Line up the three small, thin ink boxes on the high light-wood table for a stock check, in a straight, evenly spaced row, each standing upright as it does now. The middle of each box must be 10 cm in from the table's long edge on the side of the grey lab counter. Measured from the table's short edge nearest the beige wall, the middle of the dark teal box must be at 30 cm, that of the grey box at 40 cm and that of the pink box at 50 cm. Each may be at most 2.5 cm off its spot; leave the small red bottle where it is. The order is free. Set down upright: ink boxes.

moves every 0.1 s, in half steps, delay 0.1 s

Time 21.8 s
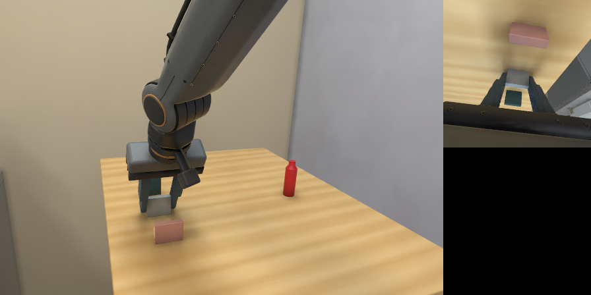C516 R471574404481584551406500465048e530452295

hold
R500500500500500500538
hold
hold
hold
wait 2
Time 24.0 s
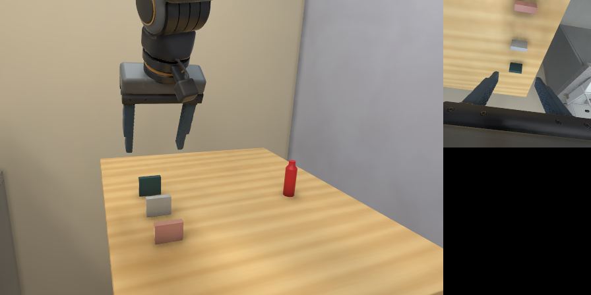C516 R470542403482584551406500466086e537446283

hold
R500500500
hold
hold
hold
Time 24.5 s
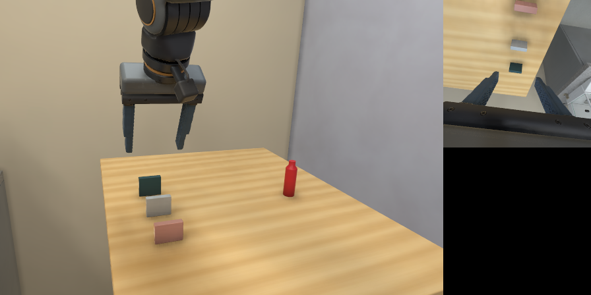C516 R470542403481584551406500466086e537446283

done
